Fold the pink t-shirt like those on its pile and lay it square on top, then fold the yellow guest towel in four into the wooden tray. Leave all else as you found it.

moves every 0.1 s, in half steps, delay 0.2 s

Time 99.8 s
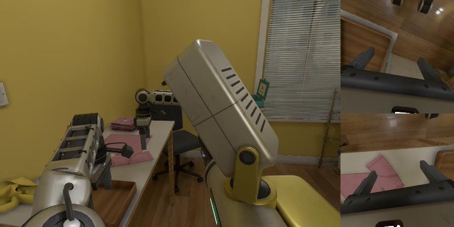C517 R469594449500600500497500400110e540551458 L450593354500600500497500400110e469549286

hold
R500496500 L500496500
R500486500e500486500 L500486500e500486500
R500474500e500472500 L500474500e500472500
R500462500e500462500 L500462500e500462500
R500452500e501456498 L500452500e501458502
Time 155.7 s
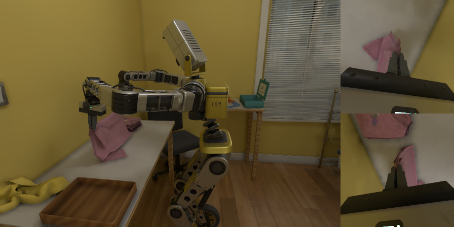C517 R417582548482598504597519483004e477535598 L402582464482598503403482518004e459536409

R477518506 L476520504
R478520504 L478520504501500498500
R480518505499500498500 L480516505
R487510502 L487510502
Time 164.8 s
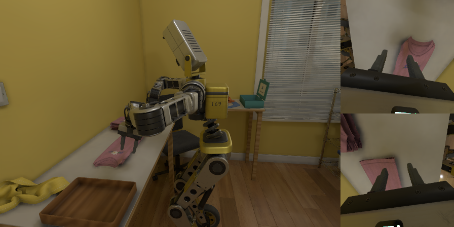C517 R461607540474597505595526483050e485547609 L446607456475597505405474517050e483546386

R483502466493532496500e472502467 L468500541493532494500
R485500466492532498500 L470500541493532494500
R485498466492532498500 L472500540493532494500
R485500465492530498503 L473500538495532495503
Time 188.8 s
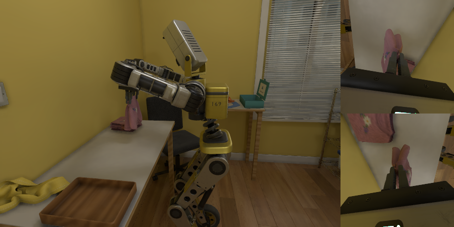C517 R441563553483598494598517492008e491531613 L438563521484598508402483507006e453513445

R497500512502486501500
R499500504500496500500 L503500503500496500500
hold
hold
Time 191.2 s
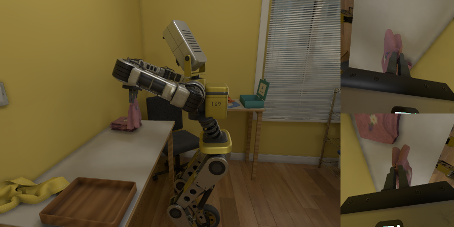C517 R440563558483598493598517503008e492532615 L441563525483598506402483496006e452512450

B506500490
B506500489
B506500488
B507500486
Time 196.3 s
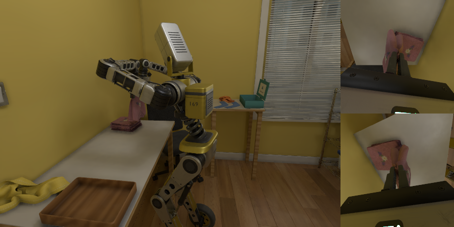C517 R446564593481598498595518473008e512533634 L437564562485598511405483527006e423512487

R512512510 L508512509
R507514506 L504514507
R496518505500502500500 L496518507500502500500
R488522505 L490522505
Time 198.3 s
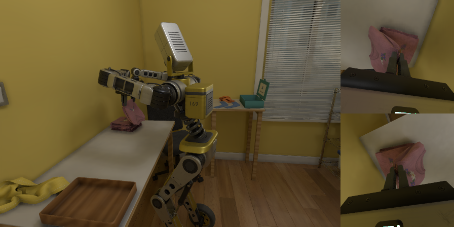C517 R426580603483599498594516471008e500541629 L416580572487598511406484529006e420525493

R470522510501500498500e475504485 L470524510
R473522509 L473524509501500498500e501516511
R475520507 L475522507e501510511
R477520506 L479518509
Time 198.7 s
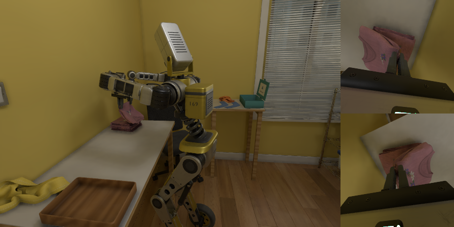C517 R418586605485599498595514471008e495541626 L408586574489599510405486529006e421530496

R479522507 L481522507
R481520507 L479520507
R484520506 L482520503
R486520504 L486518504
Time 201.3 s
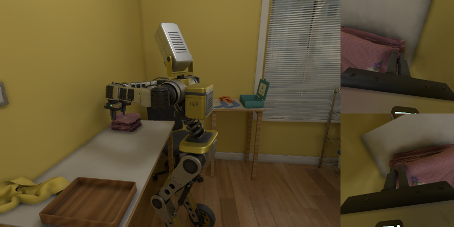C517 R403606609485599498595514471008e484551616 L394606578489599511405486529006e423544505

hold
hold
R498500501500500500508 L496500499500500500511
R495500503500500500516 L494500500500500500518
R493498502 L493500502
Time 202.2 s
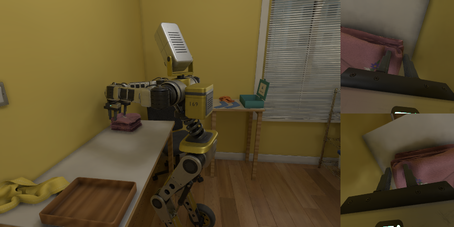C517 R402606610485599498595514471031e482550615 L393606579489599511405486529031e424544505

R499486502501500502500 L498486501501500502500
R500482500501500502500 L500482500501500502500
R501478498501500502500 L500478500501500502500e498482493
R500474500 L500474500e499480496
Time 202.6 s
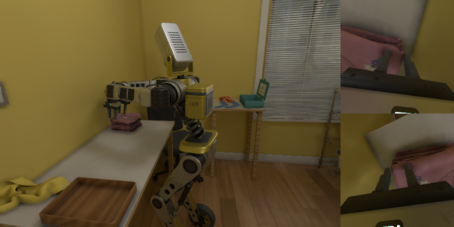C517 R402603610483599498594516471035e483549616 L392603579487599511406485529035e423542505

R502472501499500502503 L501472498499500502503e500482494
R502470499 L502470499499500502500e500482494
R502468499 L502468499e501478498
R505468497 L504468499e501482496
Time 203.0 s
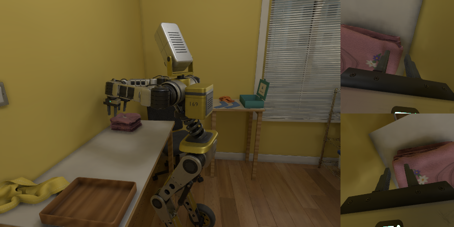C517 R402596610482598498594517471038e484546617 L392597579486598511406483529038e423538504

R507468498 L507468498e500484494
R513468498 L514468496e497484489
R518468495 L516468494e498480487
R521466493 L521468493e498476487
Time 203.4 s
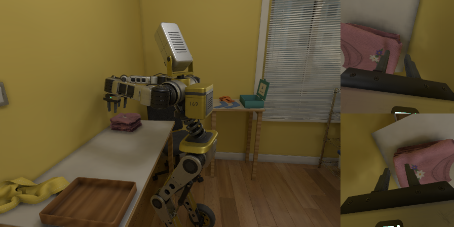C517 R404588609482598498594517471038e485543618 L395589578486598512406483529038e423534503

R523466492 L525466493
R527466491 L527464491
R528466489 L527466491
R518478495500500500500 L516478494
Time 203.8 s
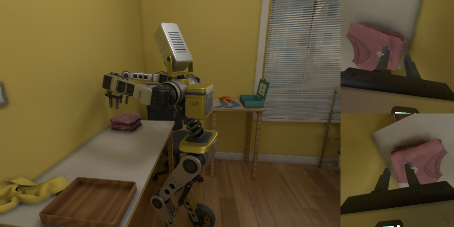C517 R409582608481598498594517471038e489540621 L399582577485598512406483529038e422529500

L505494497
hold
hold
R521500498502502501500 L501500475502502507500
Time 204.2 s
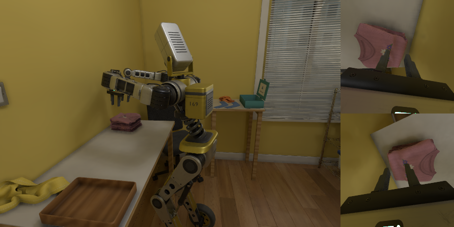C517 R411579607481598498594517471038e491539622 L402579576486598511406483529038e422527498

R540500497504506501500 L500500448503504511500
R549498497503506503500 L500500435504504514500
R549498497501506502500 L501500438504504514500e482480426
R548500499502506501500 L501502440502506513500e488480432
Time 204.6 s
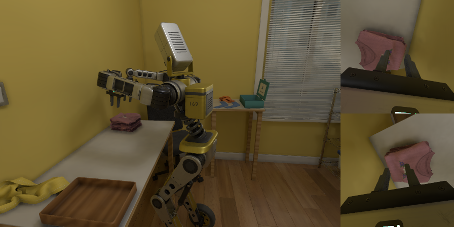C517 R418579607480598501593519468038e497539627 L402579567479597514408475531038e418525487

R547500497504506501500e538492519 L501502440502506513500
R547498497504506501500 L499502437502504513500
R549498497502506501500 L499500437502504513500
R548500499502506501500 L501500440502504513500
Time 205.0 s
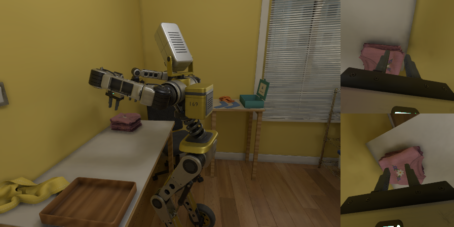C517 R429579606478598504591522464038e506539632 L402580553469593517413465533038e416521472

R546498499502506501500 L501502440502504513500
R547498497502504501500 L499502437502504513500
R549498497504504501500 L499502437502504513500
R548500499504506501500 L501502440504504514500
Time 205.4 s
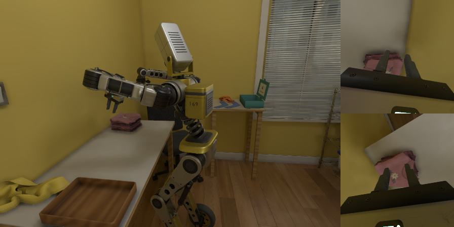C517 R441578606477597507589524461038e514539635 L402580538459589521419454535038e416521457

R546500499502506501500 L501502440504504514500
R547498497502506501500 L499502437502504513500e517506432
R545498496502506501500 L500500442502504513500
R527500499502504501500 L502500465
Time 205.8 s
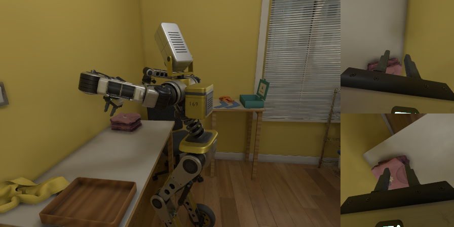C517 R450578606477597510587526458038e522539637 L403580526452584525424446536038e419523442

R508500500
hold
hold
hold
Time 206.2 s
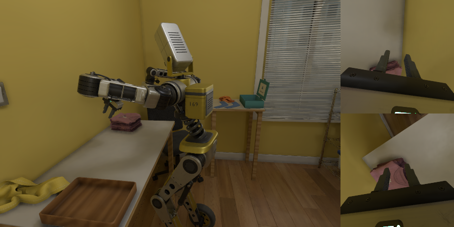C517 R453578606476596512586526456038e525540638 L403580522449582526427443537038e421524437

B498500505
B495500513
B491500522
L501500498 B488500531
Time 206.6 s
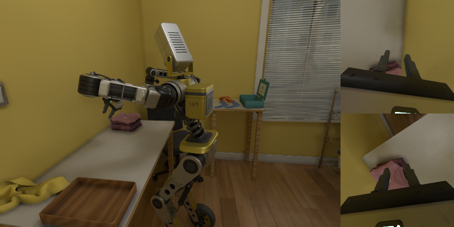C517 R452578604476597511587526458038e524540637 L403580519449582525426443535038e423524435

B484499540
R499500498 L501500498 B481499548
L501498498499500502500 B478499555
B476499562
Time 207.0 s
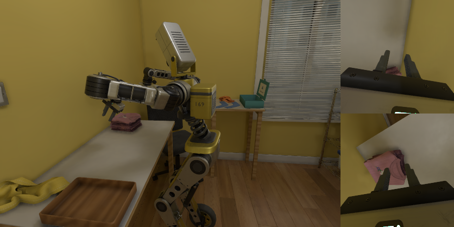C517 R448578592475597508591526468038e515540634 L409581503446582519422443527038e438524421

L501500498 B474498568
B472498572
B471498575
B470498578
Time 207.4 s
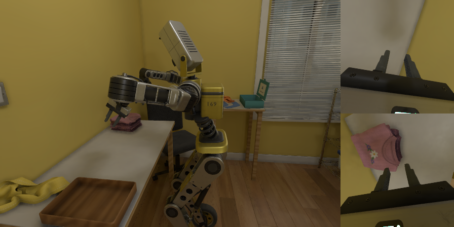C517 R443578571474597503596526488038e500540625 L424580475443582507419443510038e469524401

B469498580
R500500500 B468498581
B469497580
B470497578
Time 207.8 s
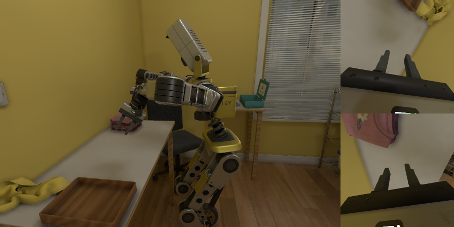C517 R443578545474597497596526511038e485540611 L448580447443582493419442491038e509524386

B471498575
B472499571
B474499566
B476498561
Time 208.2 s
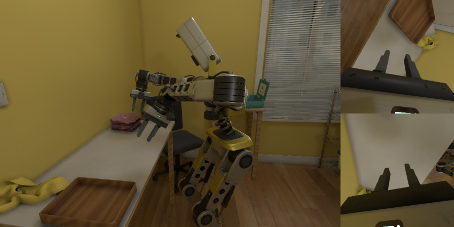C517 R450578519476597490590526535038e475540596 L479580425446582479424442470038e550524382

B479498554
B482499547
L498500499 B485500539
R499500502 B488500530
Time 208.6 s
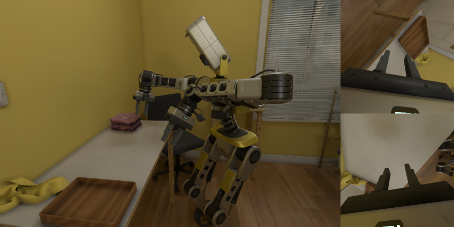C517 R457578505477597487584526548038e470540583 L499580417450582471429442460038e580524385

L498500501 B492500521
B496500512
L498502501 B499500506
B503500509
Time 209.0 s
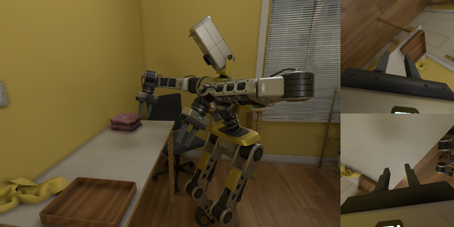C517 R461578499478597485580526553038e468540578 L509580414452582468432442455038e591524388

R499500502 B506500519
L501500498 B510500531
R501500498 B513501541
R501500496 L501500498 B516501551
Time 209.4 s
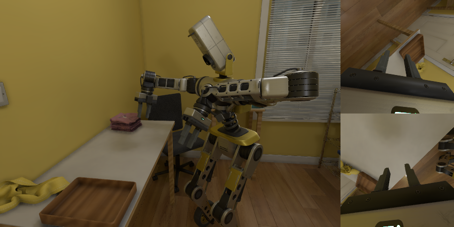C517 R460578489479596484576526559038e463540570 L513580408455582465435442450038e596524387

B519501559
B521501566
B523501571
R501500498 L502500499 B524502575
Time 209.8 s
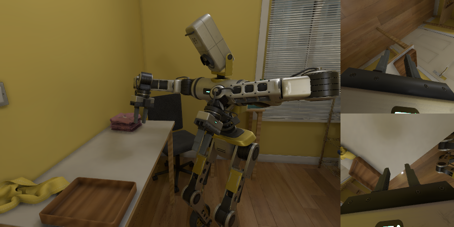C517 R459578462483597480564526572038e448540544 L527580392462582457446442439038e611524387

B525502577
B525502578
B524502576
B523502573
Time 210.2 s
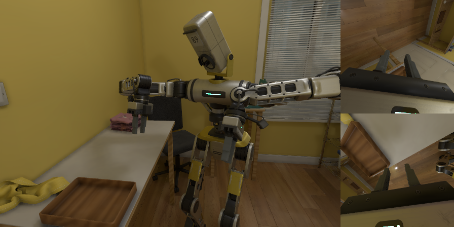C517 R465578432487597477548526584038e436540505 L546580377472582450460443429038e632524391

B522501568
B520501561
B517501553
B514501545
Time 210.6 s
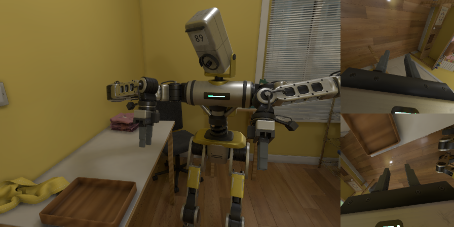C517 R478578401493597475527526593038e433540469 L570580367484582445477443422038e648524399

R499500502 L498500501 B511500535
R498500501 B508500524
B504500513
R499500502 L498500499 B505500504
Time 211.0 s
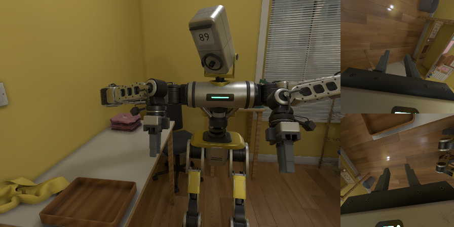C517 R485578390495597474519526595038e435540450 L579581364489582444484443420038e656524404

B516500500
R498500499 B531500499
B545500500
B551500500
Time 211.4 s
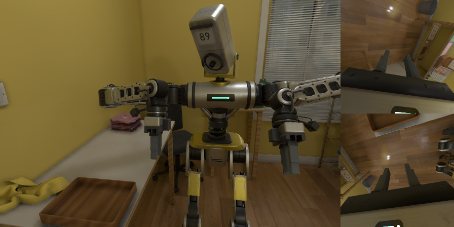C517 R484578383495596474518526595038e434540443 L579580358489582443485442420038e655524397

B550500500
B542500500
L501498502 B529500500
B513500500
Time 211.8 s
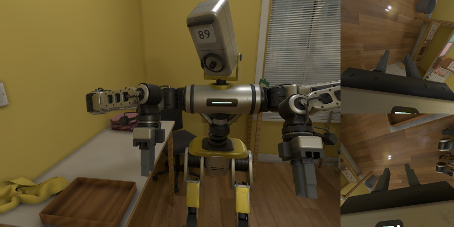C517 R480578362495597475518526595038e430540422 L574581336489582444485443420038e651524377

B502500497
B499500491
B501500484
R499502498 B503500477
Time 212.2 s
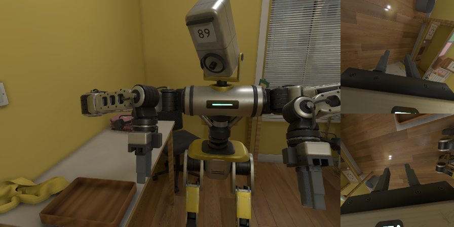C517 R479578360495597474519526595038e429540420 L573580333489582444484442420038e649524372

B505500470
R499500502 L498500499 B506500464
B507499458
B507499451
